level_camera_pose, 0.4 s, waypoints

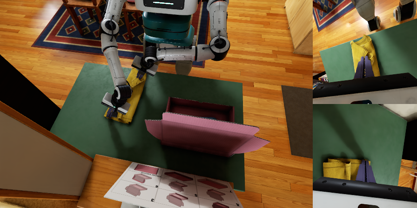R -301 879 426, -48 88 0, -84 -46 28, 3. L -145 852 663, -35 91 22, 88 40 -26, 3. Base. Camera 903, -4 87 49, 100 5 0
R425720357452588500416454528003 L464713416465591522588540474003 B500500500

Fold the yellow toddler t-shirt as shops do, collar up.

R425720357452588500416454528000 L459709417462590523592539499001
